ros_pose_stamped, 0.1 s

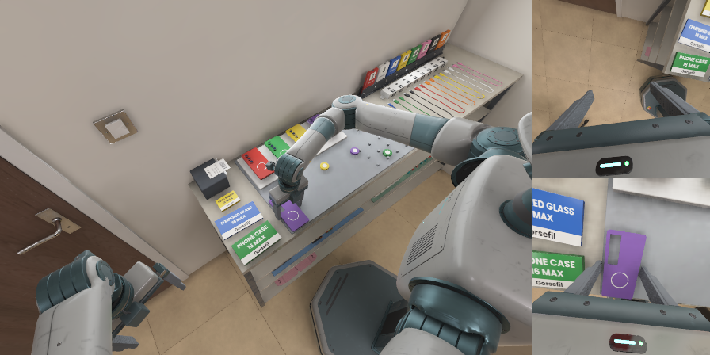R 501 1 23, 0 0 -100, -34 -94 0, 87. L 541 482 252, 0 0 -100, 0 -100 0, 128. Base. Camera 270 375 866, 38 -43 -82, -81 -59 -6
right_pose: {position: {x: 0.5015, y: 0.0012, z: 0.0229}, orientation: {x: 0.985, y: -0.173, z: -0.001, w: 0.001}}
right_gripper: {position: 0.0871}
left_pose: {position: {x: 0.5415, y: 0.4819, z: 0.2523}, orientation: {x: 1.000, y: 0.000, z: -0.001, w: 0.001}}
left_gripper: {position: 0.1280}
base: {forward: 0.0000, left: 0.0000, turn_left: 0.000}

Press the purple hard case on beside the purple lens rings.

right_pose: {position: {x: 0.5012, y: 0.0012, z: 0.0213}, orientation: {x: 0.985, y: -0.173, z: 0.000, w: 0.000}}
left_pose: {position: {x: 0.5413, y: 0.4818, z: 0.2524}, orientation: {x: 1.000, y: 0.000, z: -0.001, w: 0.000}}
